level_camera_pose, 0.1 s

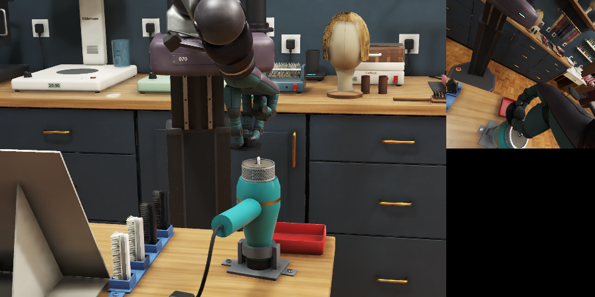R 32 270 1128, 0 100 0, 46 0 89, 27, tips 15 26 124, 23 67 125, 6 68 125, -10 43 56, -22 42 51. Base. Camera 497, 0 25 97, 100 2 0
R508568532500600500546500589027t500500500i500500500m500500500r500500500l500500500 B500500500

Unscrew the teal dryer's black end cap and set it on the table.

R502577544500600500557500582011t500516495i499493498m500492497r500499500
